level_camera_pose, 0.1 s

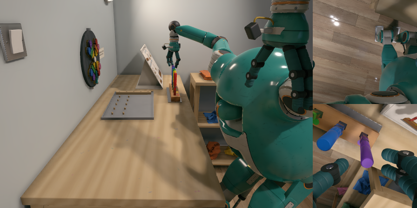R 113 266 1449, 1 100 6, -50 -5 87, 41, tips 0 -30 146, 12 29 146, -12 29 147. L 238 132 433, 0 100 0, -25 0 97, 126, tips 0 75 145, 12 -74 147, -12 -74 147. Base. Camera 441, 0 35 94, 100 0 0
R528567612501600506450495587041t500500500i500500500m500500500 L559533358500600500475500597126t500500500i500500500m500500500 B500500500

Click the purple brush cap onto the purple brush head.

R528563612501600506450495587041t500499500m500501500
